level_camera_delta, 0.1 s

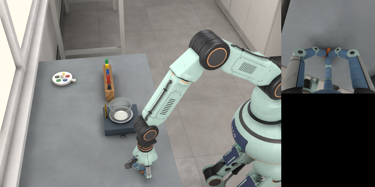R 15 1105 795, -1 100 0, -25 0 97, 4, tips 0 -14 133, 7 4 133, -6 4 133. Base. Camera 1109, 0 66 75, 100 0 0

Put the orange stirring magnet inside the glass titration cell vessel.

R500486501500500500496t500503498i495497497m505497497
